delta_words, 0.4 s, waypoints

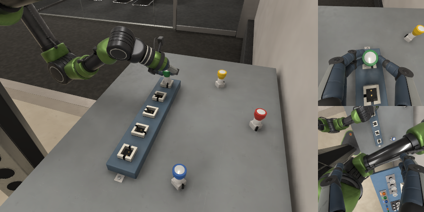R -225 -49 392, 10 99 3, 85 -7 -52, 126, tips 0 -75 146, 12 74 147, -12 74 147. L 19 420 668, 35 73 59, 87 -2 -49, 25, tips 0 20 144, 12 -21 146, -12 -21 146. Base. Camera 1376, -2 66 75, 100 3 0

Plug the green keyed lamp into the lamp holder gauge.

R right 1 tipaway 0 L up 5 tipleft 1 close 15t500471485i500526490m500525490 B500500500
